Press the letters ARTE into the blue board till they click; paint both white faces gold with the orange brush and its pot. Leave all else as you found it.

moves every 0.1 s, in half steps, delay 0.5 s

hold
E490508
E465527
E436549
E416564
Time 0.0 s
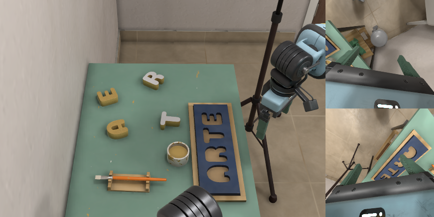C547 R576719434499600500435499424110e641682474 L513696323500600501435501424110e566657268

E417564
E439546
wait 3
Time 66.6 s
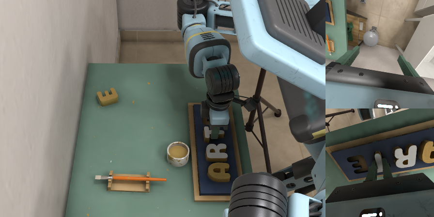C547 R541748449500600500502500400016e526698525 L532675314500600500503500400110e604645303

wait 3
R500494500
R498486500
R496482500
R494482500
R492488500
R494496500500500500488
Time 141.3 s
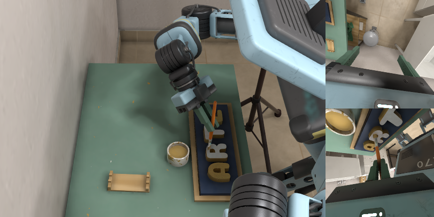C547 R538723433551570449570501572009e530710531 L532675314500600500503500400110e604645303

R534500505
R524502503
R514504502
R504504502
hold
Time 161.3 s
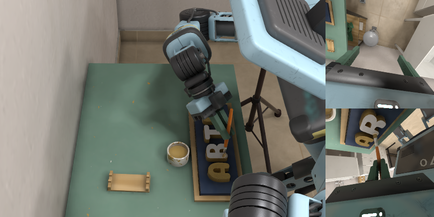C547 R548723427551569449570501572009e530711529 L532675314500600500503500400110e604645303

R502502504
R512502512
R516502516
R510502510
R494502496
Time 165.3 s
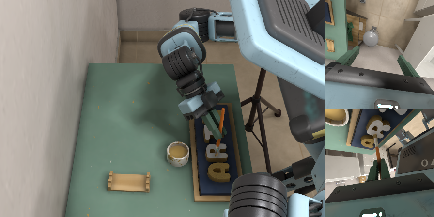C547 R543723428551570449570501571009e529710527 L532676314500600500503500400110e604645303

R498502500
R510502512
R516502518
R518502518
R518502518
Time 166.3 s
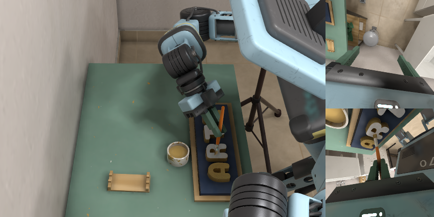C547 R543723429551570449570501571009e530710529 L532675314500600500503500400110e604645303

R480502480
hold
R502502504
R512502514
R516502518
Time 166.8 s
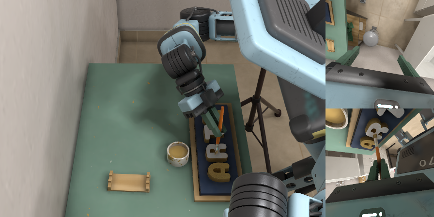C547 R542723428552570450570500572009e529710527 L532675314500600500503500400110e604645303

R508502512
R492502496
R480502484
R476502479
R484502488
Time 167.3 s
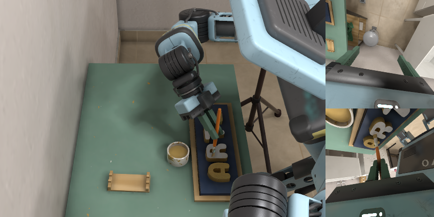C547 R541723427551570449570501571009e529710527 L532676314500600500503500400110e604645303

R500502502
R508502510
hold
hold
hold
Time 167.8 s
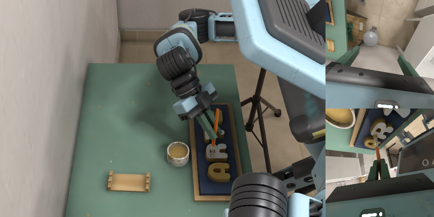C547 R539723426552569450570500572009e528710525 L532675314500600500503500400110e604645303

R504502504
R510502512
R506502510
R494502498
R486502488
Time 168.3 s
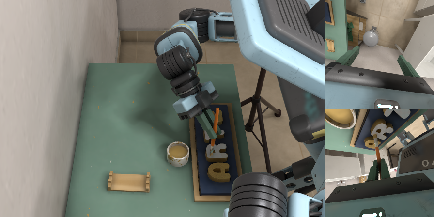C547 R539723427551570449570501571009e529710526 L532675314500600500503500400110e604645303

R480502484500500500500
R486502490500500500500
R500502502
R508502510
R512502514
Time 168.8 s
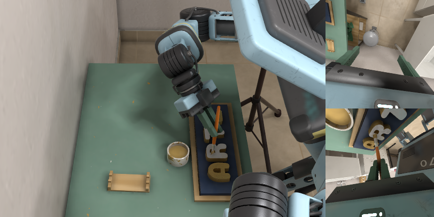C547 R540723428551569450570500572009e529710527 L532675315500600500503500400110e604645303

hold
R498502498
R490502492
R488502488
hold
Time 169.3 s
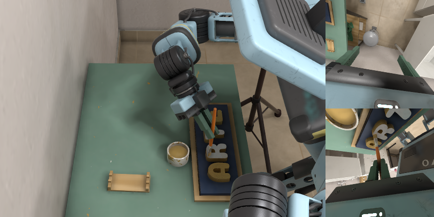C547 R538723427551569450570500572009e528710526 L532676314500600500503500400110e604645303

R502502500
R508500508
R512500512
R506502506
R498502496
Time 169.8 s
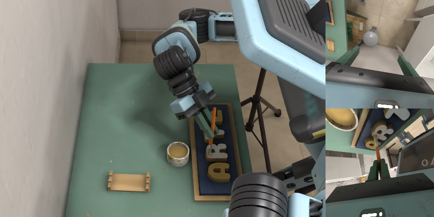C547 R537723427552569450570499572009e528710525 L532675314500600500503500400110e604645303

R492502490
R488502488
hold
R500502502
R506502506
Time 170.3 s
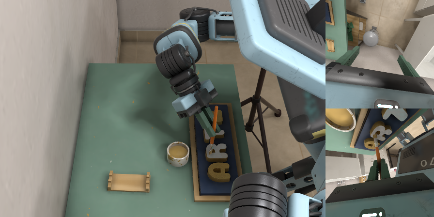C547 R539723429551569450570500571009e529710527 L532675314500600500503500400110e604645303

R510502510
hold
R498502498
R492502492
R490502490
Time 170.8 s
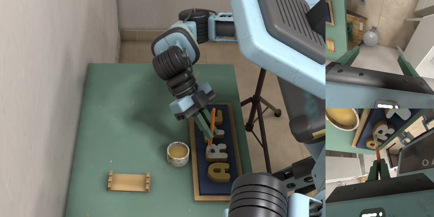C547 R537723428552569450570500572009e529710526 L532676314500600500503500400110e604645303

hold
R500502500
R506502506
R508502508
hold
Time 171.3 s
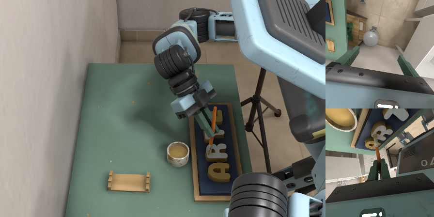C547 R538723428552569450570499572009e529710526 L532675314500600500503500400110e604645303

R500502498
R494502494
R492502492
hold
R500502500
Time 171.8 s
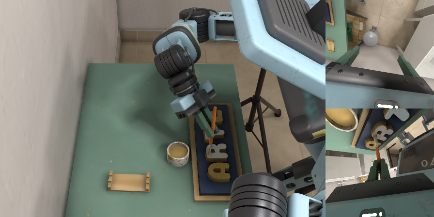C547 R538723429551569449570500571009e529710527 L532675314500600500503500400110e604645303

R504502504
R508502508
hold
R498502500
R494502494
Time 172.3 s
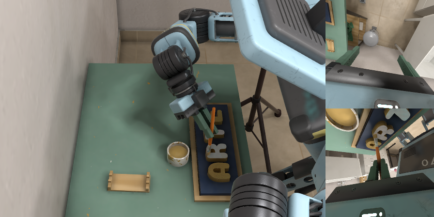C547 R537723428552569450570499572009e528710526 L532675314500600500503500400110e604645303

R492502492
hold
R500502500
R504502504
R506502506
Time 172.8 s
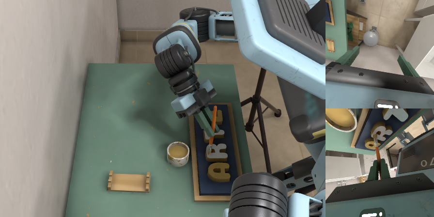C547 R538723429552569450570500572009e529710527 L532675314500600500503500400110e604645303

hold
R500502500
R496502496
R494502494
hold
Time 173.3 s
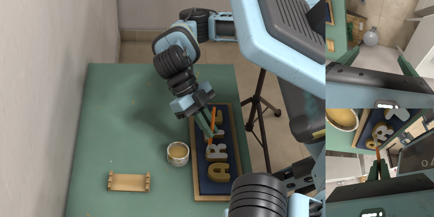C547 R538723428551569450570500572009e529710527 L532675314500600500503500400110e604645303

R500502500
R504502504
R506500506
hold
R498502498
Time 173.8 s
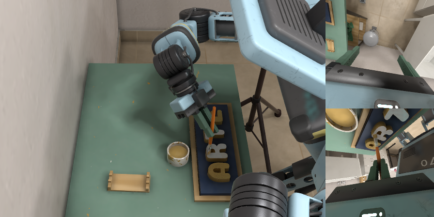C547 R537723428552569450570499572009e529710526 L532675314500600500503500400110e604645303

R494502494
R492502494
hold
R500502500
R504502504
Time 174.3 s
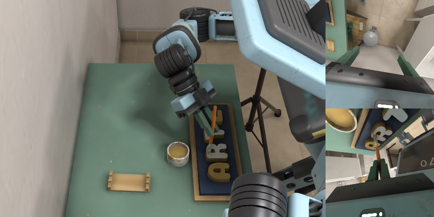C547 R538723429551569450570500571009e529710528 L532675314500600500503500400110e604645303

R506502506
R504502506
R498502504
R496502504
R496502506
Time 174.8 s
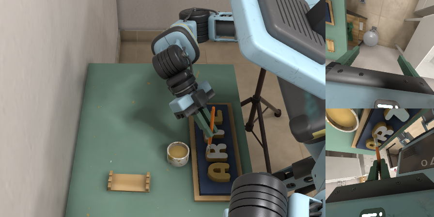C547 R537723428552569450570500572009e529710527 L532675314500600500503500400110e604645303

R498502506
R500502506
R500502506
R502502508
R504502508
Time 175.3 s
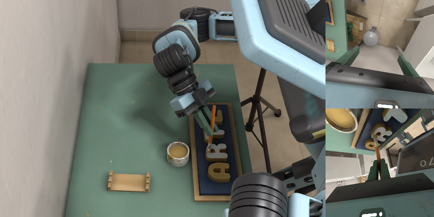C547 R537723430552569450570500572009e529710528 L532675314500600500503500400110e604645303

hold
hold
hold
R500498500
R504498502
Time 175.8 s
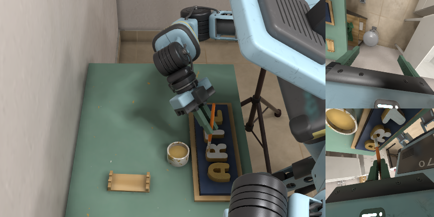C547 R537723431552569450570500572009e530710530 L532675314500600500503500400110e604645303

R514496504
R524494509
R536494511
R542498513
R536502513
